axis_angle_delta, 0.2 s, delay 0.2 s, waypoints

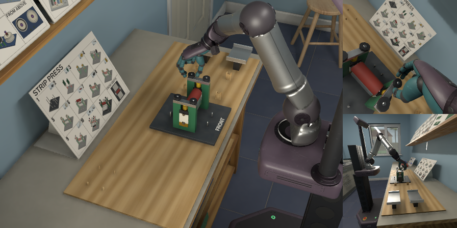R 490 -166 174, -1 -1 -100, 96 26 -1, 32, tips 16 25 124, 23 71 125, 6 72 125, -10 40 65, -21 40 59. Base. Camera 15 1202 1237, 28 -70 -66, -93 -38 0

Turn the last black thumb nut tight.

position: 0.0 -0.1 0.1; rotation: 0.01 0.00 1.00 52.0; gripper: 3.7; thumb: 0.0 -0.4 0.1; index: 0.0 0.1 0.1; middle: 0.0 0.0 0.1; ring: 0.0 0.0 0.0; little: 0.0 0.0 0.1
base: 0.0 0.0 0.1
